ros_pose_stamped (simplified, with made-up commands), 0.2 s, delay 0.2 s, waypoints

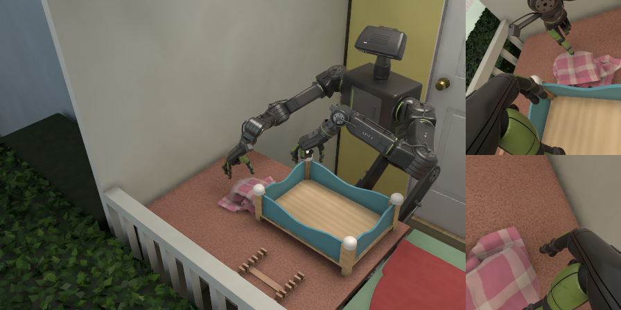R 631 -157 117, -13 14 -98, 75 -63 -19, 84, tips 15 -4 125, 23 94 128, 6 97 125, -10 40 66, -21 39 60. L 488 94 266, 0 0 -100, -76 66 0, 75, tips 15 -2 125, 24 -91 126, 6 -92 126, -10 -40 66, -22 -39 60. Base. Camera 1439 1123 1281, -42 -70 -58, -83 56 -6
right_pose: {position: {x: 0.6313, y: -0.1573, z: 0.1170}, orientation: {x: -0.902, y: -0.420, z: 0.030, w: 0.093}}
right_gripper: {position: 0.0840}
right_thumb: {thumb_x: 0.0145, thumb_y: -0.0036, thumb_z: 0.1247}
right_index: {index_x: 0.0232, index_y: 0.0936, index_z: 0.1277}
right_middle: {middle_x: 0.0059, middle_y: 0.0972, middle_z: 0.1254}
right_ring: {ring_x: -0.0096, ring_y: 0.0402, ring_z: 0.0658}
right_little: {little_x: -0.0210, little_y: 0.0387, little_z: 0.0599}
left_pose: {position: {x: 0.4879, y: 0.0938, z: 0.2659}, orientation: {x: 0.415, y: -0.910, z: -0.002, w: 0.000}}
left_gripper: {position: 0.0745}
left_thumb: {thumb_x: 0.0153, thumb_y: -0.0018, thumb_z: 0.1246}
left_index: {index_x: 0.0241, index_y: -0.0909, index_z: 0.1257}
left_middle: {middle_x: 0.0060, middle_y: -0.0918, middle_z: 0.1256}
left_ring: {ring_x: -0.0097, ring_y: -0.0400, ring_z: 0.0657}
left_little: {little_x: -0.0217, little_y: -0.0390, little_z: 0.0598}
base: {forward: 0.0000, left: 0.0000, turn_left: 0.000}

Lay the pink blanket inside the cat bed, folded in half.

right_pose: {position: {x: 0.6451, y: -0.1580, z: 0.1152}, orientation: {x: -0.932, y: -0.345, z: 0.037, w: 0.104}}
right_gripper: {position: 0.0845}
right_thumb: {thumb_x: 0.0146, thumb_y: -0.0036, thumb_z: 0.1247}
right_index: {index_x: 0.0238, index_y: 0.0977, index_z: 0.1257}
right_middle: {middle_x: 0.0059, middle_y: 0.0970, middle_z: 0.1254}
right_ring: {ring_x: -0.0097, ring_y: 0.0402, ring_z: 0.0657}
right_little: {little_x: -0.0207, little_y: 0.0386, little_z: 0.0600}
left_pose: {position: {x: 0.4880, y: 0.0937, z: 0.2659}, orientation: {x: 0.419, y: -0.908, z: -0.005, w: 0.003}}
left_gripper: {position: 0.0740}
left_thumb: {thumb_x: 0.0154, thumb_y: -0.0019, thumb_z: 0.1247}
left_index: {index_x: 0.0240, index_y: -0.0910, index_z: 0.1256}
left_middle: {middle_x: 0.0060, middle_y: -0.0919, middle_z: 0.1255}
left_ring: {ring_x: -0.0097, ring_y: -0.0399, ring_z: 0.0657}
left_little: {little_x: -0.0215, little_y: -0.0388, little_z: 0.0594}
base: {forward: 0.0005, left: -0.0001, turn_left: 0.000}
